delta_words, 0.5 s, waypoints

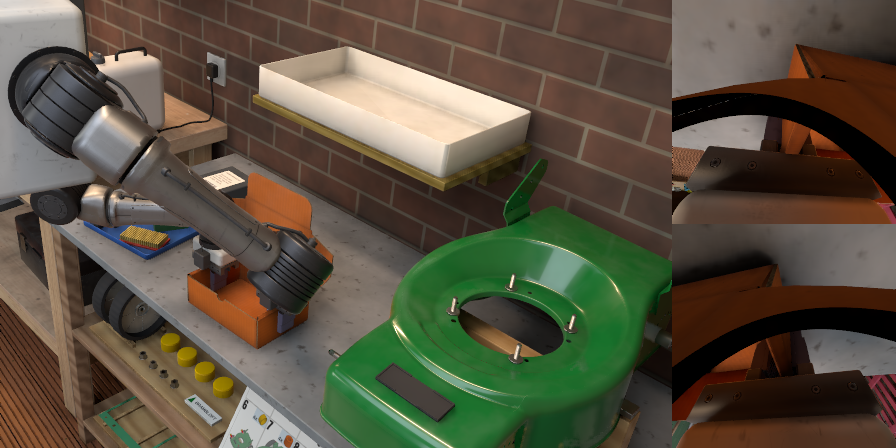R -41 929 1219, 0 100 -1, 74 -1 -67, 17. L -194 937 1357, 0 100 1, 75 1 -67, 9. Base. Camera 960, 4 49 87, 100 -8 0

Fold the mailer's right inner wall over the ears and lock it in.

R left 1 down 5 near 2 tipaway 0 close 8 L left 3 down 6 near 1 tipaway 0 close 3 B500500500
